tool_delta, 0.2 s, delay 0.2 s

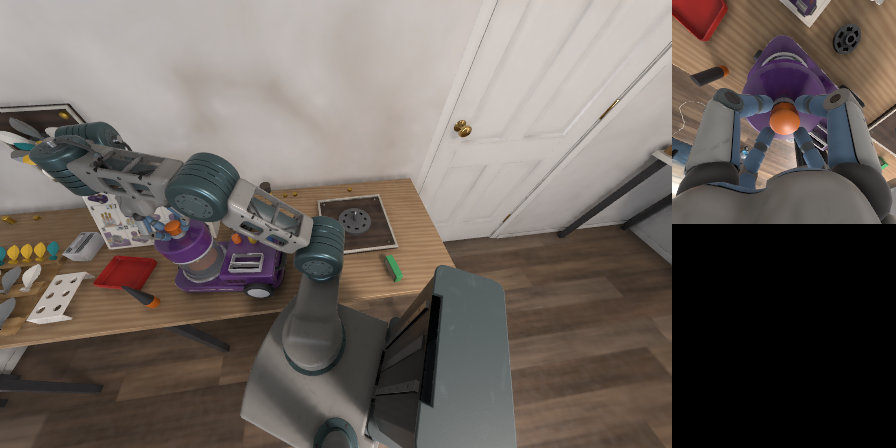R -467 505 388, 0 100 0, 100 0 -4, 47, tips 0 -33 157, 33 0 157, 0 33 157, -33 0 157. Base. Head -69 52. Camera 785, 0 79 62, 100 0 0

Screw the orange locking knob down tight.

R500501500500500472503t500499500i502500500m500501500r498500500 B500500500
